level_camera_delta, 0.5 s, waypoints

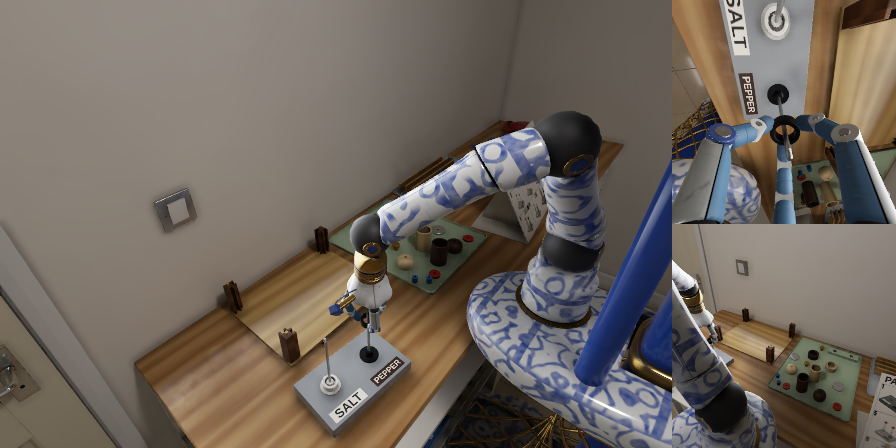R 32 652 583, -2 99 13, -18 -13 98, 29, tips 0 -21 147, 20 12 147, -19 11 147. Base. Camera 812, -3 56 83, 100 6 0

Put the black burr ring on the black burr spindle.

R500567497536499507485t499514494i485491493m516490492 B500500500
